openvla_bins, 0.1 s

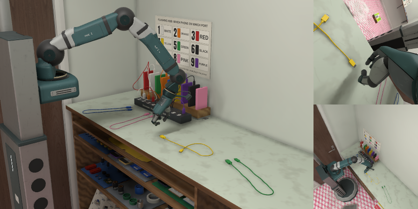R 22 88 1836, 2 78 62, -78 40 -49, 10, tips 17 29 106, 17 65 108, 6 43 74. Base. Camera 732, -1 -95 -32

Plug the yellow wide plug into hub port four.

128 129 129 119 137 135 28 128 128 128 128 128 128 128 128 128 128 128 128
